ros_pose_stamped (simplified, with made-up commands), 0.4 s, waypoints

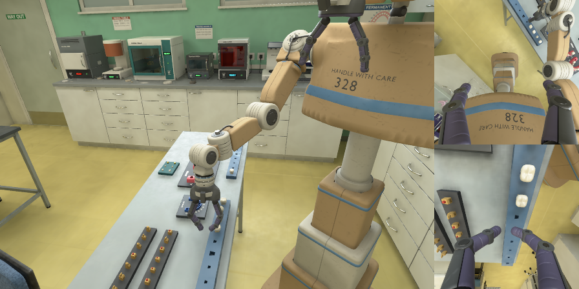R 542 -230 91, 17 17 -97, -64 76 2, 17, tips 0 -18 145, 0 15 145. L 282 -43 575, 0 0 -100, 0 -100 0, 126, tips 0 75 146, 0 -74 147. Base. Camera 886 217 679, -59 -66 -46, -73 68 -3
right_pose: {position: {x: 0.5422, y: -0.2305, z: 0.0915}, orientation: {x: -0.339, y: 0.933, z: 0.053, w: 0.109}}
right_gripper: {position: 0.0166}
right_thumb: {thumb_x: 0.0000, thumb_y: -0.0178, thumb_z: 0.1445}
right_index: {index_x: 0.0000, index_y: 0.0154, index_z: 0.1446}
left_pose: {position: {x: 0.2818, y: -0.0433, z: 0.5749}, orientation: {x: -1.000, y: 0.000, z: 0.001, w: 0.001}}
left_gripper: {position: 0.1261}
left_thumb: {thumb_x: 0.0000, thumb_y: 0.0746, thumb_z: 0.1460}
left_index: {index_x: 0.0000, index_y: -0.0740, index_z: 0.1466}
base: {forward: 0.0000, left: 0.0000, turn_left: 0.000}

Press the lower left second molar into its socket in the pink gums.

right_pose: {position: {x: 0.5197, y: -0.2330, z: 0.0877}, orientation: {x: -0.329, y: 0.944, z: 0.020, w: 0.027}}
right_gripper: {position: 0.0266}
right_thumb: {thumb_x: 0.0000, thumb_y: -0.0218, thumb_z: 0.1454}
right_index: {index_x: 0.0000, index_y: 0.0220, index_z: 0.1461}
left_pose: {position: {x: 0.2806, y: -0.0434, z: 0.5755}, orientation: {x: -1.000, y: 0.000, z: 0.001, w: 0.001}}
base: {forward: 0.0006, left: 0.0003, turn_left: 0.000}
